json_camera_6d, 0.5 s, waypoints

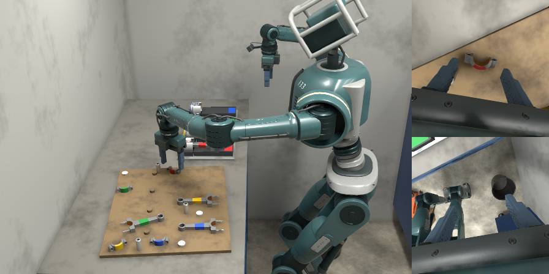R 268 -245 2170, 4 87 49, 25 -48 84, 80. L -122 96 1851, 5 87 48, 81 25 -54, 71. Base. Camera 1025, -4 -88 -48
{"right": {"position": [0.268, -0.245, 2.170], "rotation": [-0.967, -0.088, 0.238, 0.251, -0.481, 0.840], "gripper": 0.080}, "left": {"position": [-0.122, 0.096, 1.851], "rotation": [0.590, -0.415, 0.693, 0.806, 0.253, -0.535], "gripper": 0.071}, "base": [0.000, 0.000, 0.000]}

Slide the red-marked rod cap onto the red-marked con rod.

{"right": {"position": [0.268, -0.245, 2.170], "rotation": [-0.967, -0.088, 0.239, 0.251, -0.481, 0.840], "gripper": 0.080}, "left": {"position": [-0.121, 0.119, 1.864], "rotation": [0.589, -0.415, 0.693, 0.807, 0.252, -0.535], "gripper": 0.071}, "base": [0.000, 0.000, 0.000]}
